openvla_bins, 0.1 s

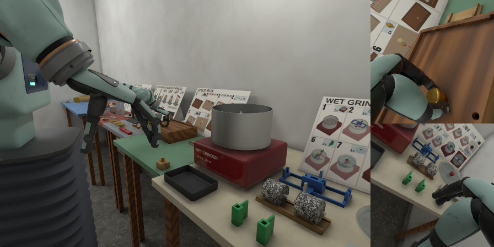R -99 30 310, 2 97 25, 95 -10 31, 81, tips 13 -10 103, 18 89 104, 3 90 105. L -120 10 1183, 4 97 26, -100 5 -6, 8, tips 14 -23 104, 13 -50 105, 6 -37 53. Base. Camera 364, -2 -97 -24

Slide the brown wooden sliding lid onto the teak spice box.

128 128 128 128 128 128 255 128 128 128 128 128 128 128 128 128 128 128 128 128 128 128 39 128 130 128 128 126 128 128 128 128 128 128 128
